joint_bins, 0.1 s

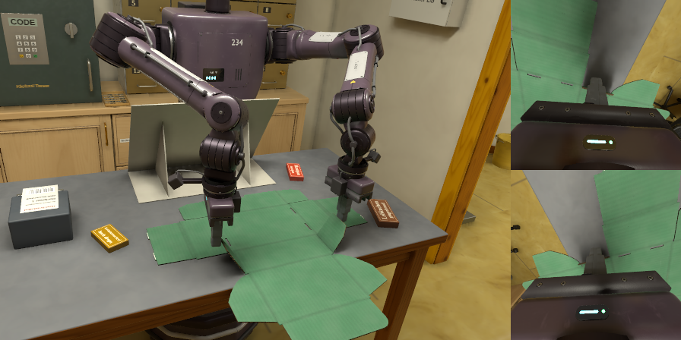R joints 104 21 -123 71 -68 20 62, 586 -170 65, 0 -1 -100, -98 20 0, 0. L joints 103 20 -122 70 -68 20 62, 588 159 65, 0 0 -100, 98 19 0, 0. Torso joints 704. Base. Camera 1250 -422 593, -80 40 -44, 41 91 8

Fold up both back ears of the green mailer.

128 120 128 124 127 131 120 0 128 121 127 124 128 132 118 1 128 128 128 128
